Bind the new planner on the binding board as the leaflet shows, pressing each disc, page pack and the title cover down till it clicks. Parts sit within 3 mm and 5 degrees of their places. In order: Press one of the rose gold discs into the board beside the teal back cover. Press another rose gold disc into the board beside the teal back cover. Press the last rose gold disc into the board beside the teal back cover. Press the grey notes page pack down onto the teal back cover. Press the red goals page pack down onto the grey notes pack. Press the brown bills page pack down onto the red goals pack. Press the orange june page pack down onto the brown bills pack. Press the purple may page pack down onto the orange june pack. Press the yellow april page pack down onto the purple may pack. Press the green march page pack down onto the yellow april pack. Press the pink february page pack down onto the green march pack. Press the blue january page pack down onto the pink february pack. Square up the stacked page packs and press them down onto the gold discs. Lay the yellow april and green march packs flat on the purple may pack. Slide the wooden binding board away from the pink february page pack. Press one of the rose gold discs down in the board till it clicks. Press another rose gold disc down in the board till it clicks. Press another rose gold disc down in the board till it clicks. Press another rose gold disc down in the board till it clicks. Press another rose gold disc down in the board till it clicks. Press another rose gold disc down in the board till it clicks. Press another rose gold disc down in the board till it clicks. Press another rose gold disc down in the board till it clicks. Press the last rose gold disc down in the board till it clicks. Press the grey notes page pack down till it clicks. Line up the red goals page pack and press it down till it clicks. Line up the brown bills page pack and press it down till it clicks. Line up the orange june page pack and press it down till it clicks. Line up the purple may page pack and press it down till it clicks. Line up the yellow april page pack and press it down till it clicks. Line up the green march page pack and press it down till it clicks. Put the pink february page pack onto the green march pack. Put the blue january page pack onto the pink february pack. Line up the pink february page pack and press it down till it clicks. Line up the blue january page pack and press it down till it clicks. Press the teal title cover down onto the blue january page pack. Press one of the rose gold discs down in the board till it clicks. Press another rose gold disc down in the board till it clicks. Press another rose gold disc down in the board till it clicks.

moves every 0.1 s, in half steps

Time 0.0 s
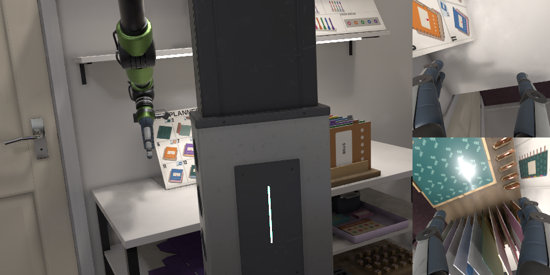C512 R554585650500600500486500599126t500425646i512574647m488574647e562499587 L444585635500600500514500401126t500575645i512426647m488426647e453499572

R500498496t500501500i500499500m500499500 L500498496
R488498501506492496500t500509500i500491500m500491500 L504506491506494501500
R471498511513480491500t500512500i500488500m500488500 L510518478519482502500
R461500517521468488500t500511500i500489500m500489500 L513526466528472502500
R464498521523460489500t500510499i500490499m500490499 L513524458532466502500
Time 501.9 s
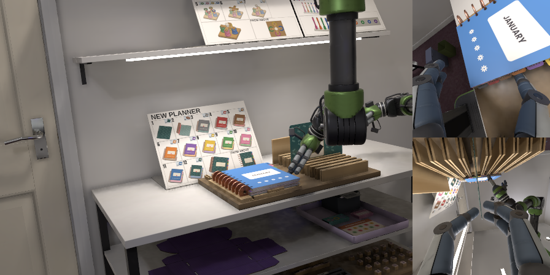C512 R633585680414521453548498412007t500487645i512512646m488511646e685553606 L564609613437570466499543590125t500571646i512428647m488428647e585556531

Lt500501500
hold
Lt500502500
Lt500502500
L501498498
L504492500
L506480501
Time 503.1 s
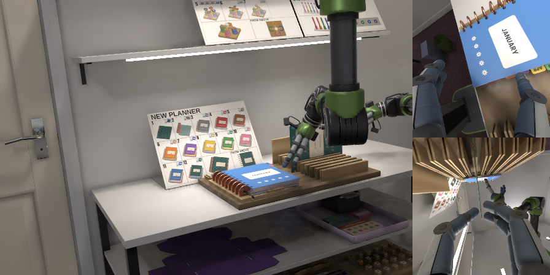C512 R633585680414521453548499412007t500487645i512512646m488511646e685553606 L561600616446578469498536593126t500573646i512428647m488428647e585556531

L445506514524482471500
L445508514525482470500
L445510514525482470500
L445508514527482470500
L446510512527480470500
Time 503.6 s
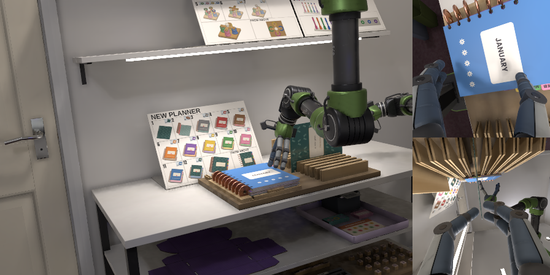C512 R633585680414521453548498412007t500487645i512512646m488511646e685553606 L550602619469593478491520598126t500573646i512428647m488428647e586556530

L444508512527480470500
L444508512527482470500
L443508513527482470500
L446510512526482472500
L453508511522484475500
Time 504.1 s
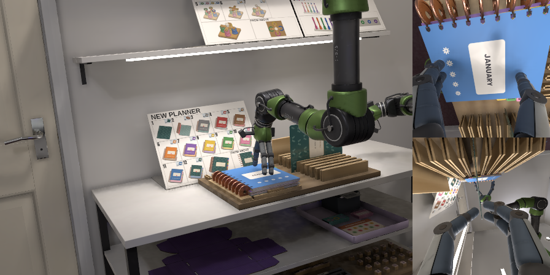C512 R633585680414521453548498412007t500487645i512512646m488511646e685553606 L539605623493600494479504598126t500573646i512428647m488428647e587556532

L463508509518488480500
L478514505510492487500
L491520500
L499524497
L501524498
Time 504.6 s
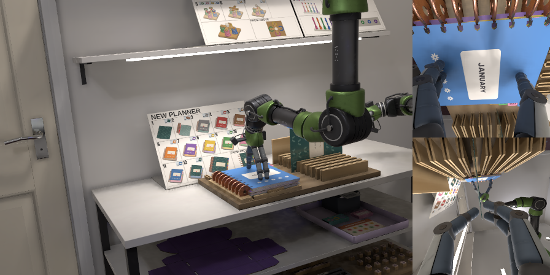C512 R633585680414521453548498412007t500487645i512512646m488511646e685553606 L535608624500600500475500597126t500573646i512428647m488428647e586556534

L501524498
L501524498
L502532496t500499499
L500536496i500502500m500502500
L501538494i500504501m500504501
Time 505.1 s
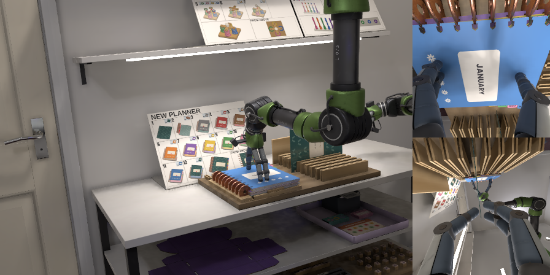C512 R633585679414521453548499412007t500487645i512512646m488511646e685553606 L535609625500600500475500597126t500572645i512425645m488425645e585556535

hold
Li500506502m500506502
Lt500501500
Li500507503m500507503
Li500508503m500508503
hold
L501532494t500500501i500509504m500509504
L501522494
L501512494i500509504m500509504
L503502495i500509503m500510503
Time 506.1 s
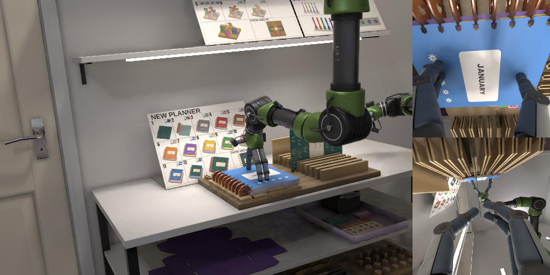C512 R633585679414521453548499412007t500487645i512512646m488511646e685553606 L535609624500600499475501597126t500573645i512427646m488427646e585556535

L502494496i500509503
L502486496
L501482498t500498501
Li500503501m500501501
Li500496499m500495499
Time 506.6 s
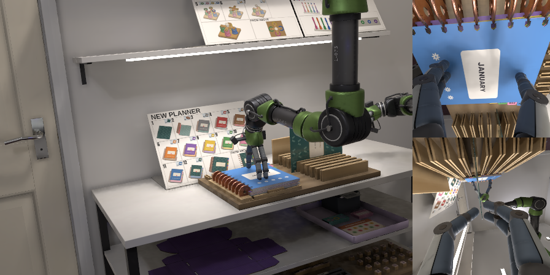C512 R633585680414521453548498412007t500487645i512512646m488511646e685553606 L535607624500600500475500597120t500572646i512435649m488435649e586556535

Li500494498m500494498
L501498498i500494498m500495498
hold
L496498498i500498499
L481490498
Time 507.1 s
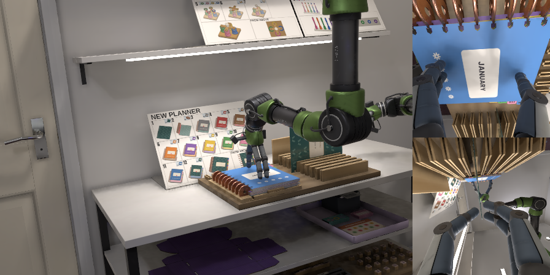C512 R633585680414521453548498412007t500487645i512512646m488511646e685553606 L535607624500600500475500597126t500572646i512429647m488429647e586556534

L459480503502496501500
L426480517502492501500
L397486532500486500500
L379494543500482500500
L378498545500482500500
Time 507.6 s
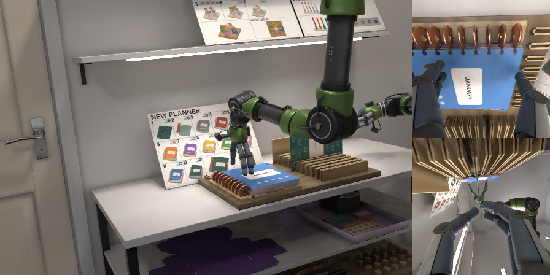C512 R633585679414521453548499412007t500487645i512512646m488511646e685553606 L519604629500600500468500595126t500572646i512429647m488429647e578555544

L397500532499486502500
L421502514499492502500
L448502498
L467502489
L484500491
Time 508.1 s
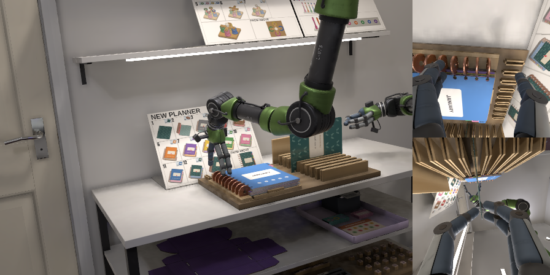C512 R633585679414521453548499412007t500487645i512512646m488511646e685553606 L503604633500600500462500593126t500572646i512429647m488429647e568553553

hold
hold
hold
L501508498
L501518498500498500500
L501530498
